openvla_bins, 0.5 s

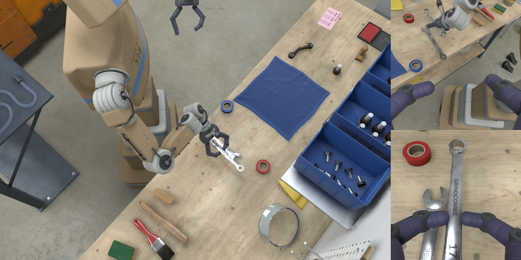R 117 97 1613, 53 72 45, -72 66 -22, 12, tips 0 -16 130, 0 13 131. L -29 -396 1488, 3 94 35, -97 12 -23, 61, tips 0 45 145, 0 -33 134. Camera 1609, -5 -37 -93

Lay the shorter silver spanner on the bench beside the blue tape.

139 42 164 127 124 118 0 128 128 128 128 128 128 128 128 128 128 128 128 77 128 117 117 128 130 128
